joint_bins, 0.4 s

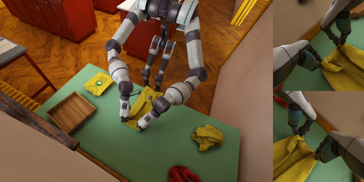R joints 85 11 -68 66 37 -59 36, 912 113 57, 6 2 -100, 94 34 6, 0, tips 22 44 155, 30 63 155, 6 63 154. L joints 71 33 -40 75 49 -60 2, 914 252 56, 6 -2 -100, -94 34 -6, 0, tips 21 -50 154, 31 -67 156, 6 -59 152. Torso joints 485. Base. Camera 1232 350 974, -51 -26 -82, -48 88 2

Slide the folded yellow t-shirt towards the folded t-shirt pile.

126 144 129 168 111 121 150 0 128 128 128 128 128 128 128 128 128 116 143 137 165 124 130 145 0 128 128 128 128 128 128 128 128 128 128 128 128 128
